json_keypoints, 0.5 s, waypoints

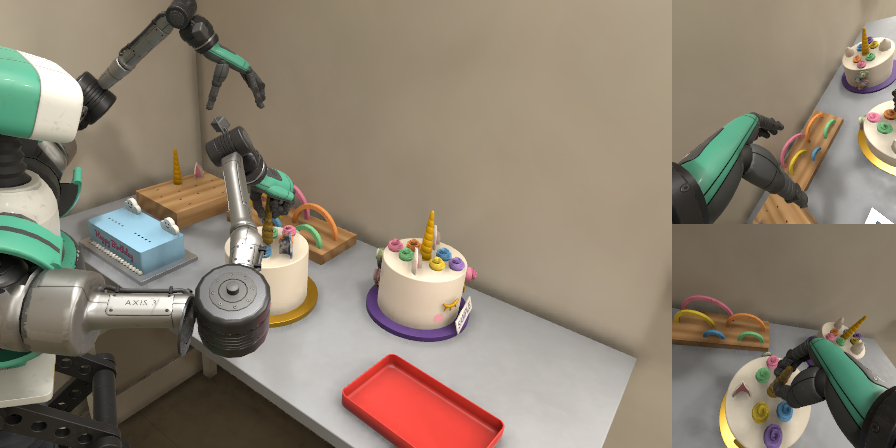R 488 80 1073, -4 33 -94, 99 12 0, 9, tips 15 35 124, 24 57 125, 7 61 126, -10 40 62, -21 39 56. L 481 318 1237, 0 0 -100, -100 0 0, 96, tips 15 12 123, 21 -106 124, 4 -106 125, -13 -107 122, -28 -104 102. Base. Camera 216 -859 1553, 37 81 -46, 92 -39 6
{"right": {"points": [493.1, 40.4, 1186.2, 473.8, 78.2, 1073.1, 502.4, 81.8, 1073.1], "thumb": [15.0, 35.0, 124.2], "index": [24.0, 56.7, 125.4], "middle": [6.6, 60.7, 125.8], "ring": [-9.6, 40.2, 62.2], "little": [-21.0, 39.3, 56.1]}, "left": {"points": [480.8, 317.5, 1357.3, 422.7, 317.6, 1237.3, 538.7, 317.6, 1237.3], "thumb": [15.1, 12.0, 123.1], "index": [21.1, -105.7, 124.2], "middle": [4.0, -106.2, 125.3], "ring": [-12.5, -106.9, 121.5], "little": [-28.1, -104.4, 102.2]}, "base": [0.0, 0.0, 0.000]}

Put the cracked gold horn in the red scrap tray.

{"right": {"points": [492.5, 41.0, 1222.1, 477.7, 79.6, 1109.0, 497.6, 82.0, 1109.0], "thumb": [15.2, 41.3, 122.5], "index": [23.6, 54.0, 124.5], "middle": [5.7, 55.8, 123.9], "ring": [-9.6, 41.4, 58.9], "little": [-20.9, 40.3, 54.5]}, "left": {"points": [480.4, 317.6, 1357.4, 422.3, 317.7, 1237.4, 538.3, 317.6, 1237.4]}, "base": [0.1, 0.0, 0.000]}
